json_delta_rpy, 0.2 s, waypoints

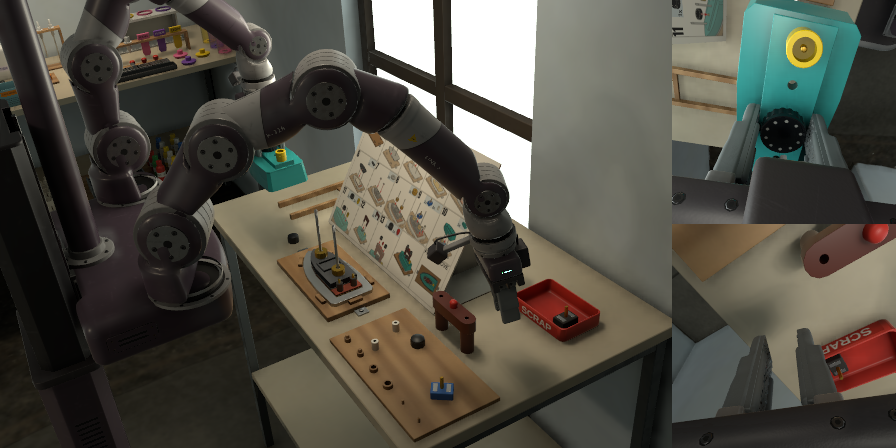R 501 -414 931, 16 -6 -99, 35 94 0, 24. L 359 189 1041, 0 0 -100, -100 0 0, 42. Base. Camera -113 -1151 1664, 36 79 -51, 88 -46 -10

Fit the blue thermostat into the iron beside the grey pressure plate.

{"right": {"position": {"x": -31.8, "y": -4.1, "z": -2.0}, "rotation": {"roll": 3.9, "pitch": 1.6, "yaw": -25.0}}, "left": {"position": {"x": -0.3, "y": 0.0, "z": 0.8}, "rotation": {"roll": 0.0, "pitch": -0.1, "yaw": 0.0}, "grip": 0.33}, "base": {"forward": 0.1, "left": 0.0, "turn_left": 0.0}}
